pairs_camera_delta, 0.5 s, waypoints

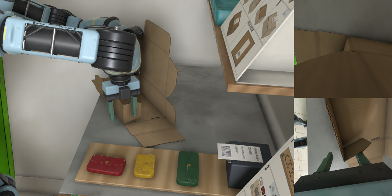R -78 55 1392, 4 89 46, 93 -20 31, 66. L -80 -36 1633, -12 91 40, 34 42 -84, 2. Base. Camera 694, 4 -90 -43

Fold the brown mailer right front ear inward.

R: position x=-15 y=-17 z=+38 rotation rx=+0.1 ry=-0.1 rz=-0.2 grip=-53 | L: position x=-2 y=+12 z=+7 rotation rx=-0.7 ry=-0.5 rz=+0.7 grip=-2 | base forward=+0 left=+0 turn_left=+0.0
